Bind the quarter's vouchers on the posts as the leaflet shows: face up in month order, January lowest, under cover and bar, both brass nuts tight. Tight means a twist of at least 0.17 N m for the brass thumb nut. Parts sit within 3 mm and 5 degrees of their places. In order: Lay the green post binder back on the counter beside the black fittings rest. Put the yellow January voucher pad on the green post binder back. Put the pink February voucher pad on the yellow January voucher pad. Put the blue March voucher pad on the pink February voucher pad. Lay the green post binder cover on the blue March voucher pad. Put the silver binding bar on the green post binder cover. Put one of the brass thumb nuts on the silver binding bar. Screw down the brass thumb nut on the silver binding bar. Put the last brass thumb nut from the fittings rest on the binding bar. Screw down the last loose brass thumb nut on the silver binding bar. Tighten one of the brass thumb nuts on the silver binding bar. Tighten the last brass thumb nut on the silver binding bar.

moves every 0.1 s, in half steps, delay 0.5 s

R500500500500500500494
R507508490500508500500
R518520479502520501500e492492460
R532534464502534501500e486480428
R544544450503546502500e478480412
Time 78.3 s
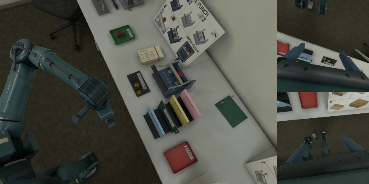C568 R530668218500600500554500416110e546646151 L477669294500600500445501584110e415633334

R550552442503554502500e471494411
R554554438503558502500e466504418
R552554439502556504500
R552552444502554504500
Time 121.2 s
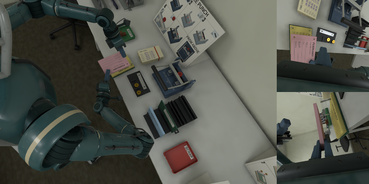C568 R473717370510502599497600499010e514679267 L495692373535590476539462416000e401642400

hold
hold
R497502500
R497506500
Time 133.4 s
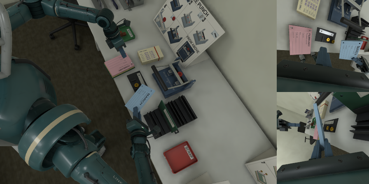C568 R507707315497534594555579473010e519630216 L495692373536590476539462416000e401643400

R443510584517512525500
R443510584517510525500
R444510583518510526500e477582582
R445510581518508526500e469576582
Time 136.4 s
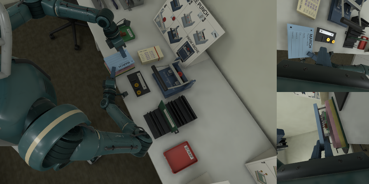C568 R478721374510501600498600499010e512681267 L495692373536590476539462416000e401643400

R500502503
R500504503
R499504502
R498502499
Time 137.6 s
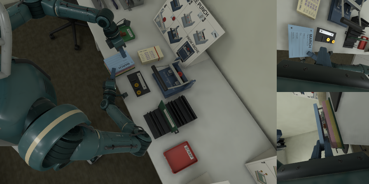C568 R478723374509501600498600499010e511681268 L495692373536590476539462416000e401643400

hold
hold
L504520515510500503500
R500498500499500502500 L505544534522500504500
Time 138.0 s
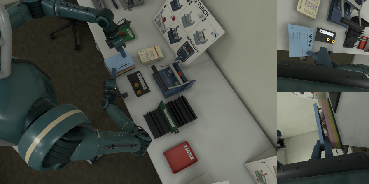C568 R478724374509502600498600499010e511681268 L495692373536590476539462416000e401643400

L508566550532502507500
R500500500499500502500 L510580560538502509500
R500500500500500503500 L512586558537502510500e536510475
R500500500500498503500 L509586552533502509500e536518472
R500500500499498502500 L506572532521502505500e522522477
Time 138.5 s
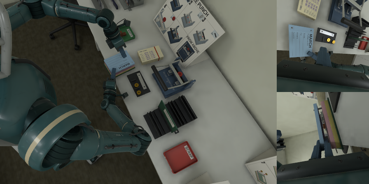C568 R478724374509502600498600498010e511681268 L496695375535592480539467414000e402643399

R500500500498500503515 L500558513509500502500
R499498502499500502504 L500538503
L498526499
L500516500
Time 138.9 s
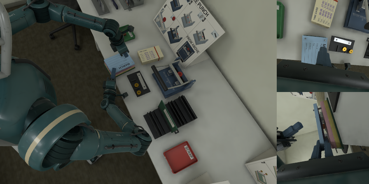C568 R478724374509503600495600497010e512681268 L498713387528596504539493408000e409646394

L500514500
L500512500
R498500499 L500514500
R495498496
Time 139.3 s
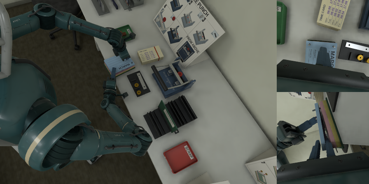C568 R478724375509504600494600496015e512681267 L498724390527596511539499408000e411650392

R492498491
R485498487
R478498479
R471498471
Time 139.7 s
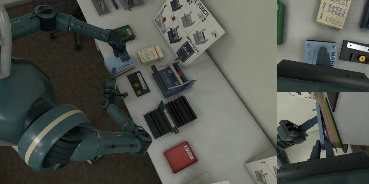C568 R478724374509504600494600496015e512681267 L498725390527596511539499408000e411651391

R465498467
R465500467
R470502473
R482502484e497502498
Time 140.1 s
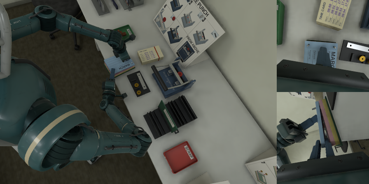C568 R476724372509504600494600496015e511682266 L498725390527596511539499408000e411651391

hold
R502500501
hold
hold
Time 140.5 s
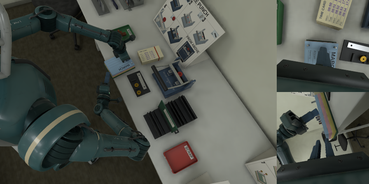C568 R469724365509504600494600496014e509684262 L498726390527596511539499408000e411651391

hold
hold
hold
R502502501
hold
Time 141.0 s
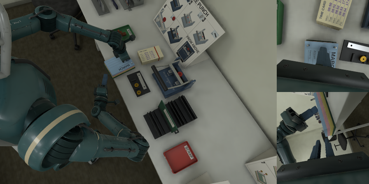C568 R467724364509504600494600496014e509684262 L498726390527596511539499408000e411651391

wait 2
R501478498 L500498500
R506458495 L500490500
R527452473 L502480501
R548454451 L500472500
R562460439e544440438 L500468500
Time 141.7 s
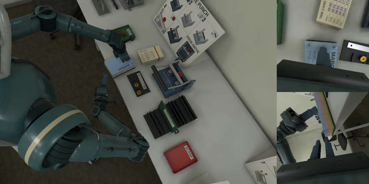C568 R467724364509504600494600496014e509684262 L498726390527596511539499408000e411651391

R568466435500500500521e539434437 L500464500
R570472432e530430433 L500460500
R568474431501500498500e523428432 L500456497
R568476431498498493500 L499454494
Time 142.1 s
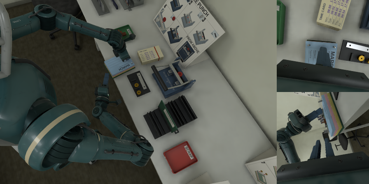C568 R473715358509505599494600496014e515677255 L498723390527596511539499408000e411650392

R570478432492496487500 L497456490
R568478431488494479500 L496458485
R568480431484492471500 L495462479
R567482430479486462500 L495464474496500499500
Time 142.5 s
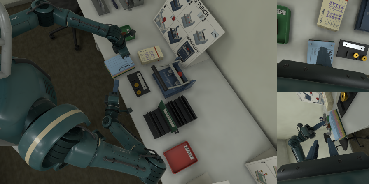C568 R488708344509505599494600496035e522662240 L498714390527596511539499408000e410645394

R568482431474482454500 L494468468490500497500
R565482431470474446500 L494474471485500497500
R564482430468468439500 L496478475482498494500
R563488432468464436500 L497482478482498494500e486498509
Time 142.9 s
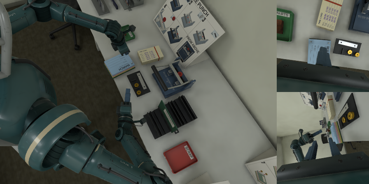C568 R503704329506513599510599487035e523643225 L497705387527596511539499408000e409641396

R558490438468458436500e480430487 L497486480481500496500
R553490442469450437500 L499488482482500497500
R550490442470446440500 L499488484482500497500
R550490442473440443500 L498488486484500495500
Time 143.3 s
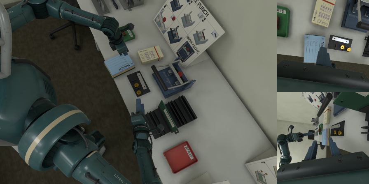C568 R518700313497533594551582473035e516624212 L496699380530595501539489409000e406640398

R551490441473434445500 L498490486484498495500
R551490441475432449500 L500490487485498497500
R550492442478434456500 L500492490488500499500
R540502452484446468500 L499494492491500498500
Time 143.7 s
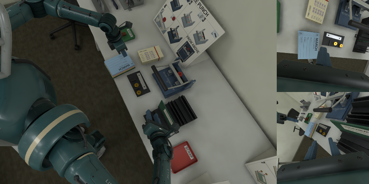C568 R530697300488557581589543483035e513609211 L496695377533594489539476411000e404640399

R527512467490462480500 L499496494493500500500
R512512484494480491500 L499498494496500499500
L500498497
hold
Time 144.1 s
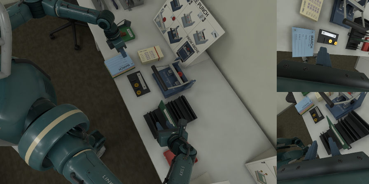C568 R542695287478577561596507526035e513601215 L495693374535591479539465415000e402642400

R500500500500500500500
hold
hold
R510502507e504514498
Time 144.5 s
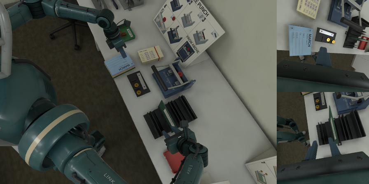C568 R545697282475582552591500543035e515602217 L495693373536590476539462416000e401643400

R527506515e510532497
R544512525500502500500
R555518530
R541530528500502500500
R519544521
R501544516500502500500
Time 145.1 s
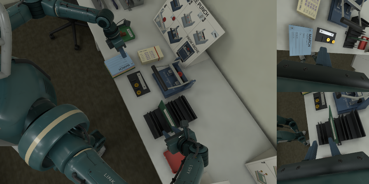C568 R547697283475582552590500543035e516606216 L495692373536590476539462416000e401643400

R497534510
R498520506
hold
R500502500
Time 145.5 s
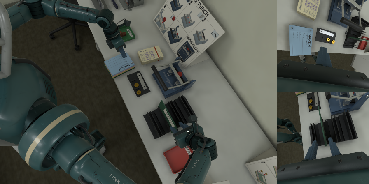C568 R556703289475582552591501542035e520621218 L495692373536590476539462416000e401643400

R500500500500500500465
hold
R500500500
hold
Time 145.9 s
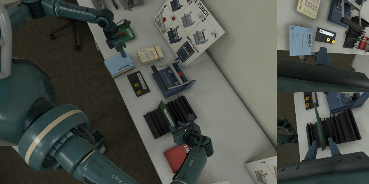C568 R555709291476582552591501541035e520626218 L495692373536590476539462416000e401643400

hold
hold
hold
hold
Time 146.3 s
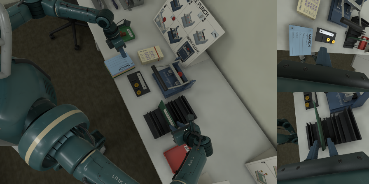C568 R555709291476582552591501541018e520626218 L495692373536590476539462416000e401643400

R500486500
R500468500
R500450500
R495438504502504501500
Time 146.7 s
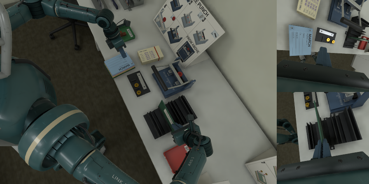C568 R555709291476582552591501541003e520626218 L495692373536590476539462416000e401643400

R474436511510520510500
R454444518519538519500
R440472520524550528500 L500500500
R433500523528556536500
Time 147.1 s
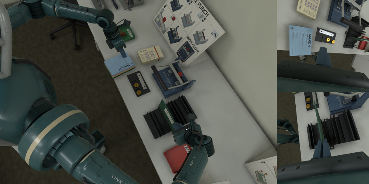C568 R555703291476582552591501541003e520620218 L495692373536590476539462416000e401643400

R427518531531556543500
R424524539531552545500
R424524546528546546500
R426524553527540545500
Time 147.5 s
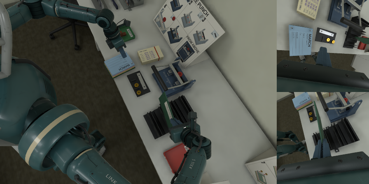C568 R547692294481572567598509518003e515605215 L495692373536590476539462416000e401643400

R426522560522532544500
R427520565521528543500
R429518569518524540500
R431518571518522540500
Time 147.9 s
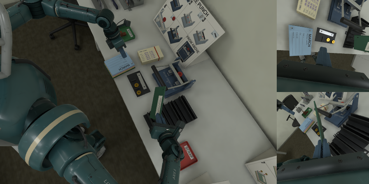C568 R531696303491550586591540486003e512612210 L495692373536590476539462416000e401643400

R431518573516520539500
R431518576514518538500
R433518577513516537500
R435516579513514537500
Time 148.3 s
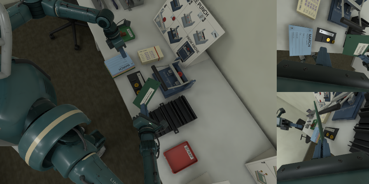C568 R515701317497535594569569477003e517626213 L495692373536590476539462416000e401643400

R435518579513514537500
R435518579514512538500
R435518579515510536500
R435518579514510535500
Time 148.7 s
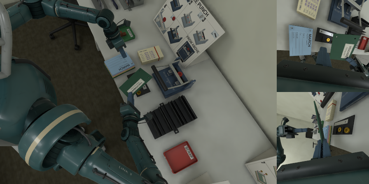C568 R499705334501524597543588478003e524643227 L495692373536590476539462416000e401643400

R439518572512510534500
R446518562512508531500
R462522544509504522500
R478524526504502511500
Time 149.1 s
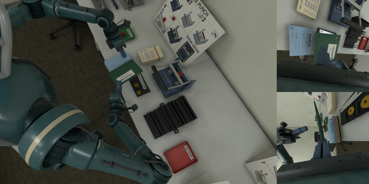C568 R485708351505514599515598485003e523663244 L495692373536590476539462416000e401643400

R490518510502500504500
R496508502
hold
hold
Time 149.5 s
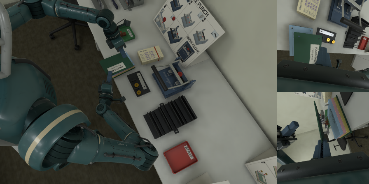C568 R473713364508508599493599493003e515678257 L495692373536590476539462416000e401643400

hold
hold
R500498500
hold
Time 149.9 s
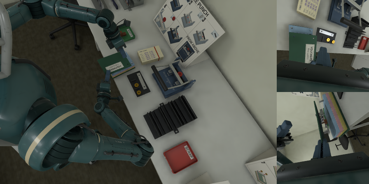C568 R472715366508507599491599494003e513680258 L495692373536590476539462416000e401643400

hold
R515502513
R528508526502498501500
R530514530
R524516525500498500500e506494519
R515510513
hold
R500500500
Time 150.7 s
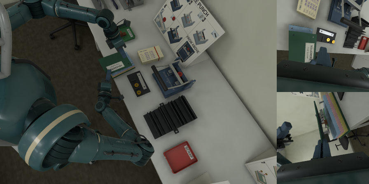C568 R475716369507507600490599494003e513680259 L495692373536590476539462416000e401643400

hold
hold
hold
R500502500
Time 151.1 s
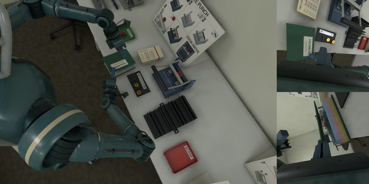C568 R478718372507507600490599494003e514679262 L495692373536590476539462416000e401643400

R499504502
R499506502
R500508500
R501508498
R500508500
R500506500
R500504497
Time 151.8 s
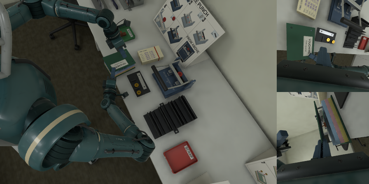C568 R478718372507507600490599494003e514679262 L495692373536590476539462416000e401643400

R501504498
hold
R500502503
hold
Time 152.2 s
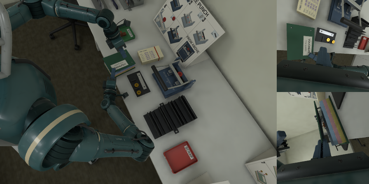C568 R478720372507507600490599494003e513680263 L495692373536590476539462416000e401643400

R499502502
R497502500
R497502498
R499502494
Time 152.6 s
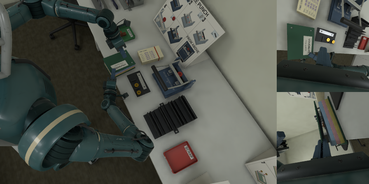C568 R478721372506506600490599494003e513680263 L495692373536590476539462416000e401643400

R502504497
R503504500
hold
R499500502
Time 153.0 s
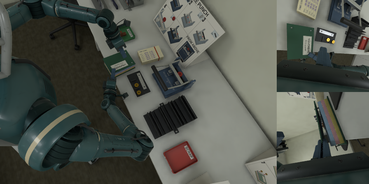C568 R478721372507507600490599494003e513680263 L495692373536590476539462416000e401643400

hold
hold
R500500500
hold
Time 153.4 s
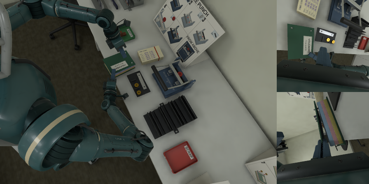C568 R478722372506507600491599494003e513680263 L495692373536590476539462416000e401643400

L502502501
L502514511506500502500
L503530522515502503500
L507546538524502505500
L507556548530502507500
L508566553534502508500
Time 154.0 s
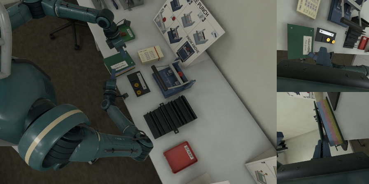C568 R478722372507507600490599494003e513681263 L495693373536590476539462416000e401643400

L509570552534500508500
L508572540527500507500e529514477
L504568528519502504500e521516481
L501556516
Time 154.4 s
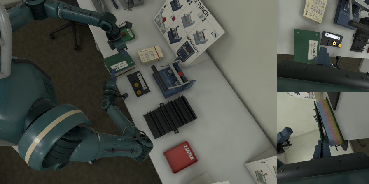C568 R478722372507507600490599494003e513681263 L497702380532594490539478411000e404644398

R500498500500500500514 L499540504503500500500
R500498500500500500509 L500526500
L501516498
L500510500
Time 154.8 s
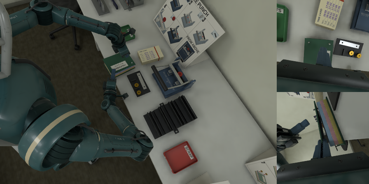C568 R478722372507507600490599494003e513681263 L498717389527596509538498408000e410647394

L500508500
L500508500
L500510500
R495500496
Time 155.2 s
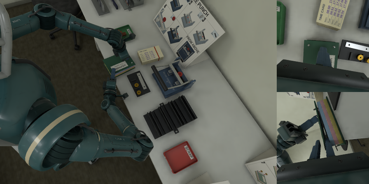C568 R478722372507507600490599494012e513681263 L498724390527596510538499408000e411650392

R490500493
R485500487
R480500480
R473498473
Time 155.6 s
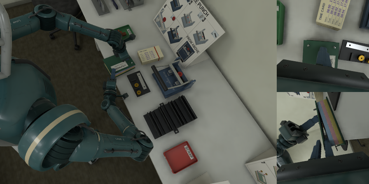C568 R478722372507507600490599494012e513681263 L498724390527596511538499408000e411650392

R468498466
R468500466e493504485
R471500471e494502491 L500508500
R482500484 L511504506
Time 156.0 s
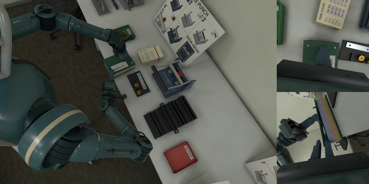C568 R475722369507507600490599494012e512681261 L498725390527596511538499408000e411650392

L522504511
L528504513
L526504512
L517502507
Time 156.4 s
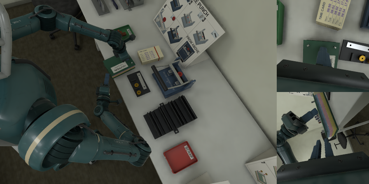C568 R468722362507507600490599494012e510682258 L498725390527596510538499408000e411651391

hold
hold
hold
R501498498 L502480501
